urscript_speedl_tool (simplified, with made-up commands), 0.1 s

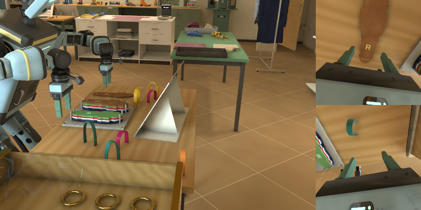R -363 472 1169, 0 100 0, -12 0 -99, 76. L -293 561 1830, 0 100 -1, -13 -1 -99, 76. Base. Camera 636, 1 35 93, 100 -2 0

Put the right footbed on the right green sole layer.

right: speedl(in_tool([0.000, 0.000, 0.000, 0.00, 0.00, 0.00]), a=5)
right: rq_move(79)
left: speedl(in_tool([0.004, 0.004, 0.016, 0.00, 0.04, -0.04]), a=5)
left: rq_move(78)
set_base([0.000, 0.000, 0.00])
